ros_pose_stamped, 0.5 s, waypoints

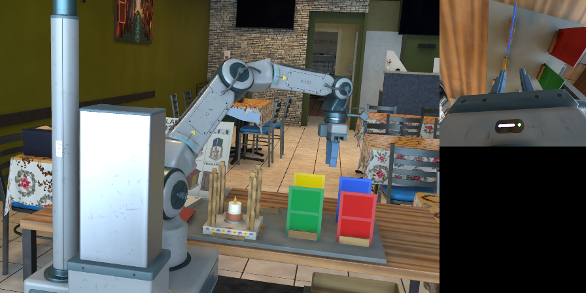R 545 -391 208, 0 0 -100, -96 -26 0, 30. Base. Camera -994 -339 504, 97 18 -17, 20 -98 5
pose: {position: {x: 0.5452, y: -0.3912, z: 0.2076}, orientation: {x: -0.795, y: 0.607, z: 0.000, w: 0.001}}
gripper: {position: 0.0297}
base: {forward: 0.0000, left: 0.0000, turn_left: 0.000}

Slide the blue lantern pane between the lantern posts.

pose: {position: {x: 0.5675, y: -0.4679, z: 0.1840}, orientation: {x: -0.703, y: 0.711, z: -0.003, w: 0.005}}
base: {forward: -0.0001, left: 0.0000, turn_left: 0.000}
